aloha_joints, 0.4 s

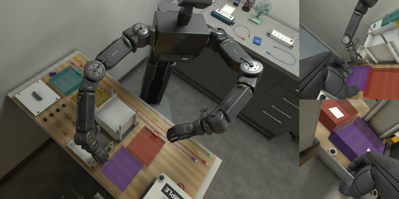R joints 82 51 -111 51 128 -53 -65, 580 -420 33, -14 -16 -98, 63 75 -21, 25, tips 13 21 104, 17 59 105, 3 58 105, -10 59 102, -23 60 92. L joints 105 13 -110 66 -27 46 121, 571 -89 261, 0 -23 -97, -3 97 -23, 26, tips 13 -20 104, 17 -59 105, 3 -58 105, -10 -59 102, -23 -60 92. Torso joints 799. Base. Camera 821 -325 1010, -49 17 -85, 10 99 14
[1.832, 0.218, -1.926, 1.156, -0.474, 0.807, 2.110, 0.32, 0.013, -0.020, 0.104, 0.017, -0.059, 0.105, 0.003, -0.058, 0.105, -0.010, -0.059, 0.102, -0.023, -0.060, 0.092, 1.437, 0.890, -1.939, 0.885, 2.242, -0.921, -1.130, 0.32, 0.013, 0.021, 0.104, 0.017, 0.059, 0.105, 0.003, 0.058, 0.105, -0.010, 0.059, 0.102, -0.023, 0.060, 0.092, 0.799, 0.000, 0.000, 0.000]

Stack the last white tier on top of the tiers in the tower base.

[1.832, 0.218, -1.926, 1.155, -0.473, 0.808, 2.109, 0.32, 0.013, -0.020, 0.104, 0.017, -0.059, 0.105, 0.003, -0.058, 0.105, -0.010, -0.059, 0.102, -0.023, -0.061, 0.092, 1.433, 0.888, -1.938, 0.883, 2.242, -0.918, -1.132, 0.21, 0.013, 0.026, 0.104, 0.017, 0.055, 0.105, 0.003, 0.054, 0.105, -0.010, 0.054, 0.102, -0.023, 0.055, 0.092, 0.799, 0.000, 0.000, 0.000]
